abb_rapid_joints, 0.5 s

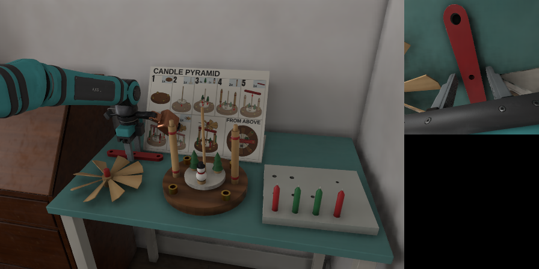R joints -27 10 103 0 67 87, 665 300 815, 0 -1 -100, 87 49 0, 52. Camera 151 -529 1394, 63 61 -48, 68 -73 -4
MoveAbsJ [-26.5,10.3,103.0,-0.4,66.7,87.0], vmax, fine, tool0;
g_MoveTo 51.6;

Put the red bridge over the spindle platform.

g_MoveTo 11.6;
